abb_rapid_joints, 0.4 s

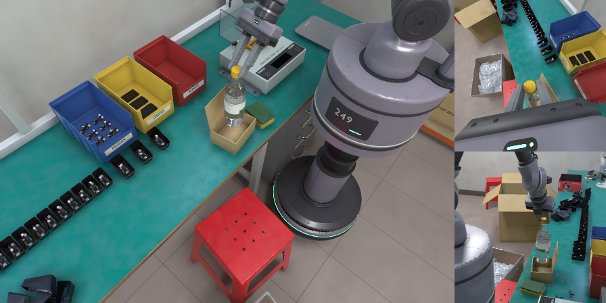R joints 62 19 136 76 33 38, 324 -296 1050, 57 -7 -82, -12 -99 0, 31. Torso joints 221. Camera 861 122 1644, -43 -36 -83, -66 75 2
MoveAbsJ [62.5,19.2,135.9,75.6,33.1,38.3], vmax, fine, tool0;
g_MoveTo 30.6;
Set_torso [220.9];

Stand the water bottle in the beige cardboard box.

MoveAbsJ [62.7,27.9,136.4,92.2,33.7,18.9], vmax, fine, tool0;
g_MoveTo 0.0;
